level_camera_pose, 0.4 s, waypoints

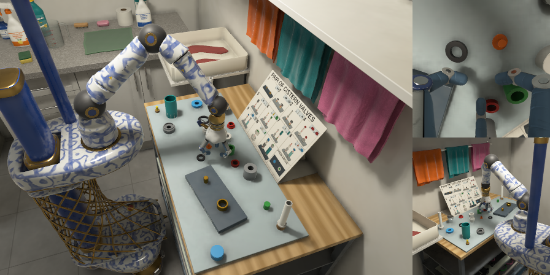R 43 926 865, 0 100 -1, 94 1 34, 48, tips 0 -32 133, 28 16 133, -28 16 133. Base. Camera 1815, 0 70 72, 100 0 0
R511732466500600499594501534048t500500500i500500500m500500500 B500500500

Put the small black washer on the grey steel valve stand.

R495733466500600499583501556048
